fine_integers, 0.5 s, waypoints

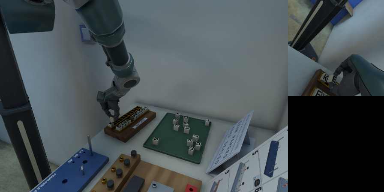R 208 -260 71, 18 6 -98, -34 94 0, 7, tips 15 31 124, 16 61 125, 7 45 63, -10 43 56, -22 42 51. Base. Camera -39 -849 439, 51 76 -41, 82 -57 -2
20771,-26015,7078,-5148,29015,462,683,1540,3128,12400,1619,6109,12523,687,4513,6269,-989,4343,5577,-2192,4192,5084,0,0,0

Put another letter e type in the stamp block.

20931,-26090,6840,-5142,29022,460,0,1840,4328,12000,1767,4921,12133,685,4462,6293,-1004,4278,5592,-2156,4197,5099,-1,5,-2
